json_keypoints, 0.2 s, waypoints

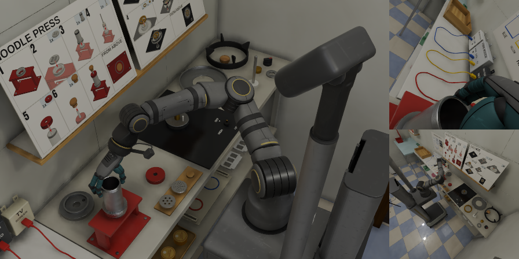R 450 214 209, -1 -1 -100, 39 92 -1, 59, tips 12 3 105, 18 75 106, 3 75 106. Base. Camera -151 801 1186, 36 -63 -69, -87 -49 0
{"arm": {"points": [450.5, 215.1, 328.7, 434.3, 177.7, 209.1, 465.3, 250.4, 208.2], "thumb": [12.5, 3.5, 104.6], "index": [17.6, 75.2, 105.5], "middle": [3.3, 75.2, 105.5]}, "base": [0.0, 0.0, 0.000]}

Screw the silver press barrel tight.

{"arm": {"points": [449.5, 214.8, 328.5, 452.2, 175.5, 208.7, 445.2, 252.9, 208.3], "thumb": [12.2, 3.5, 104.6], "index": [17.5, 75.4, 105.5], "middle": [3.3, 75.4, 105.5]}, "base": [0.1, 0.4, -0.001]}
